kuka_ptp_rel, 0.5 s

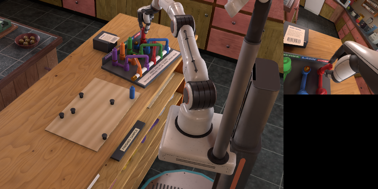R joints 66 61 42 5 49 -44, 469 -755 118, 0 0 -100, 71 -71 0, 11, tips 23 43 177, 22 87 178, 9 63 98, -14 59 88, -31 57 79. Torso joints 575. Base. Camera 83 1125 1234, 15 -74 -65, -97 -23 5

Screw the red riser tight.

GRIP(12.2)
SET_thumb({thumb_x -16.6, thumb_y -0.1, thumb_z -0.3})
SET_index({index_x 14.9, index_y 1.2, index_z -0.3})
